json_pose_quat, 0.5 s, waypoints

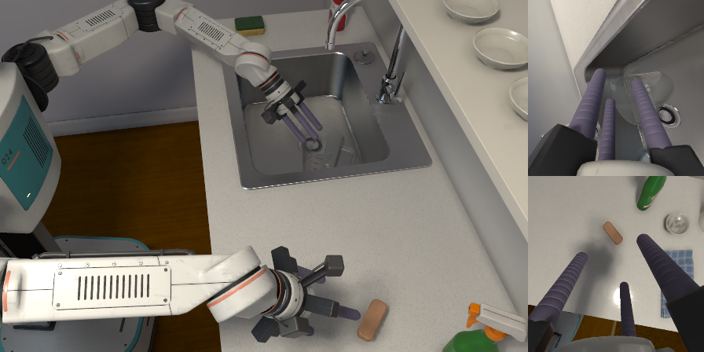R 797 -355 1112, 58 21 -79, 79 -39 47, 85. L 793 192 947, 65 -40 -64, -71 -4 -70, 46. Camera 709 -664 1861, -3 61 -79, 100 5 0
{"right": {"position": [0.797, -0.355, 1.112], "rotation": [0.084, 0.771, 0.547, 0.313], "gripper": 0.085}, "left": {"position": [0.793, 0.192, 0.947], "rotation": [0.125, -0.599, 0.680, -0.403], "gripper": 0.046}}

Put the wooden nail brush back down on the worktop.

{"left": {"position": [0.719, 0.234, 1.023], "rotation": [0.117, -0.609, 0.691, -0.372], "gripper": 0.085}}
